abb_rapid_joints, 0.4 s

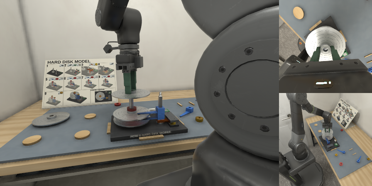R joints -16 26 104 0 51 -34, 452 42 154, 0 0 -100, 77 -64 0, 36. Torso joints 476. Base. Camera -23 175 261, 92 -32 -24, -34 -94 -3
MoveAbsJ [-15.8,25.8,103.7,-0.3,50.5,-34.4], vmax, fine, tool0;
g_MoveTo 35.6;
Set_torso [475.9];
Set_base [0.0,0.0,0.0];

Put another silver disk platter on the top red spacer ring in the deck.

MoveAbsJ [-15.6,29.8,105.3,0.1,45.0,-34.9], vmax, fine, tool0;
g_MoveTo 23.8;
Set_base [-0.1,0.0,0.0];
